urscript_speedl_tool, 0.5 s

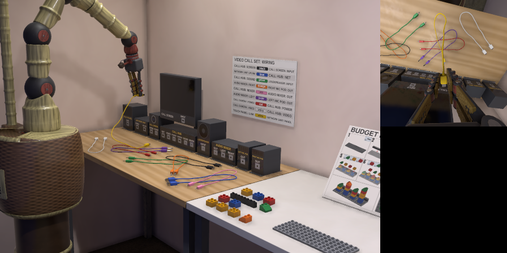R -267 348 2420, 12 98 15, -78 0 63, 18. Base. Camera 1451, 0 21 98, 100 0 0

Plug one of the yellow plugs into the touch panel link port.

speedl(in_tool([-0.101, 0.226, 0.101, 0.03, 0.01, 0.14]), a=5)
rq_move(255)
set_base([0.000, 0.000, 0.000])
